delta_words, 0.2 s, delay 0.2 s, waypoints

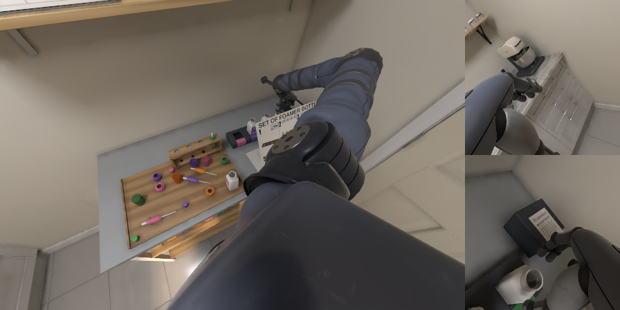R 276 563 711, 3 100 -1, 70 -1 72, 63, tips 15 8 124, 24 85 125, 7 86 125, -10 40 66, -21 39 60. L -553 317 -189, -33 94 10, 90 34 -26, 96, tips 15 12 123, 21 -106 124, 4 -106 125, -13 -107 122, -28 -104 102. Base. Head -54 55. Camera 703, 0 82 57, 100 0 0

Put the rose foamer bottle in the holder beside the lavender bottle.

R up 89 near 1 ccw 5 close 1t500500500i500500500m500500500r500500500l500500500 L down 1 near 1 tipaway 0 B500500499 E504499
